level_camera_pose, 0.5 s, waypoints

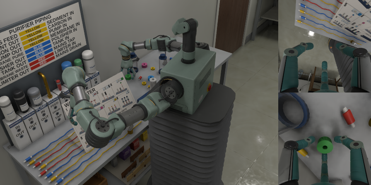R -155 1197 1778, 0 100 0, -4 0 -100, 60, tips 0 -38 147, 33 19 146, -33 19 147. L -311 895 1001, 0 100 1, -14 -1 99, 69, tips 0 43 147, 37 -21 147, -37 -21 147. Base. Camera 2017, -4 60 80, 100 6 0
R461799694500600500496500400060t500500500i500500500m500500500 L422724500500600501486499599069t500500500i500500500m500500500 B500500500

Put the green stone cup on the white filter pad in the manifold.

R461799694500600500496500400024t500515500i487492500m514492500 L422724500499600501486499599070
